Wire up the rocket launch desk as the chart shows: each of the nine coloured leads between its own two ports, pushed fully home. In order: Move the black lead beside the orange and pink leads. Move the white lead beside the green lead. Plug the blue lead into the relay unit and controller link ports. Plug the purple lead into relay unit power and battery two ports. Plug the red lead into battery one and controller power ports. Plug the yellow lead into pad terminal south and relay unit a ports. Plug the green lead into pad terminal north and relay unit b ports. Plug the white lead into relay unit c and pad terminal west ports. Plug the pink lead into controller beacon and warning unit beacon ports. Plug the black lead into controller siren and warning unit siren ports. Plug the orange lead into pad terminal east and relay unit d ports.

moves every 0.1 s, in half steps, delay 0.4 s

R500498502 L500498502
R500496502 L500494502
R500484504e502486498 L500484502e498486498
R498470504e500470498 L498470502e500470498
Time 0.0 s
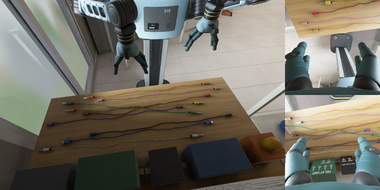C554 R485596353500600500600500500112t519434631i519566631m481566631r481434631e436553411 L568596391500600500400500500112t519566631i519434631m481434631r481566631e633554430

R498454504e502454498 L498454504e498454498
R498442502e504450498 L498442504e498448498
R500436502e506446498 L500436504e498446498
R500438502e506446498 L500438502e498446498
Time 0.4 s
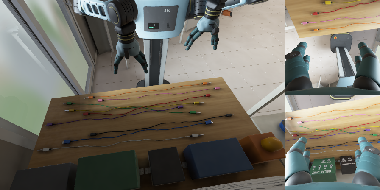C554 R485595353500600500600500500112t519434631i519566631m481566631r481434631e436553411 L569595390500600500400500500112t519566631i519434631m481434631r481566631e633554430

R500446502e504448498 L500446502e498448498
R498450502e502450498 L500450502e498450498
R498450502e502452498 L498450502e498450498
R498450502e502452498 L498452502e498450498
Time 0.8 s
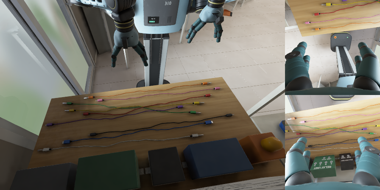C554 R485584353500600500600500500112t519434631i519566631m481566631r481434631e436544411 L568584391500600500400500500112t519566631i519434631m481434631r481566631e633545430

R500450504e502452498 L498450502e498450498
R500450504e502452498 L500450502e500450498
R500454502e502452498 L500454502e500452498
R498462502e500456498 L500464502e502456498
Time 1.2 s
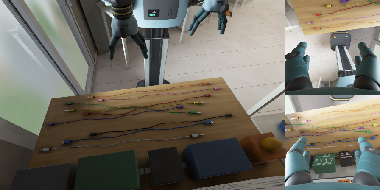C554 R485576353500600500600500500112t519434631i519566631m481566631r481434631e436534411 L569576391500600500400500500112t519566631i519434631m481434631r481566631e633536430

R500478502e500472498 L500478502e500470498
hold
hold
hold
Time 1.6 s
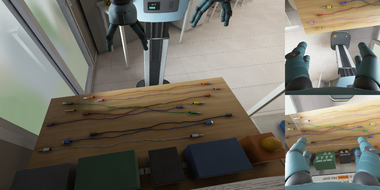C554 R485566353500600500600500500112t519434631i519566631m481566631r481434631e436525411 L569566390500600500400500500112t519566631i519434631m481434631r481566631e633526430

hold
L498498504
R498498504 B502497501
B508490503
B516481506
